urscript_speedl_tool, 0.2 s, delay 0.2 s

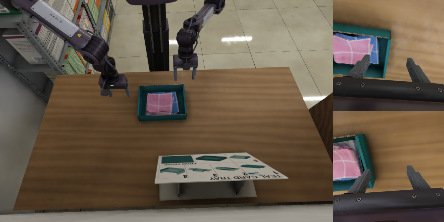R -242 722 479, 3 100 1, -100 3 1, 77. L 75 725 576, 2 98 -22, 100 0 7, 79. Base. Camera 871, -2 88 47, 100 2 0

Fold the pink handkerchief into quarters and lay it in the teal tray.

speedl(in_tool([-0.090, 0.121, -0.008, -0.03, 0.04, 0.02]), a=5) # right
rq_move(29) # right
speedl(in_tool([0.005, 0.197, -0.018, 0.05, -0.06, -0.08]), a=5) # left
rq_move(28) # left
set_base([0.000, 0.000, 0.00])
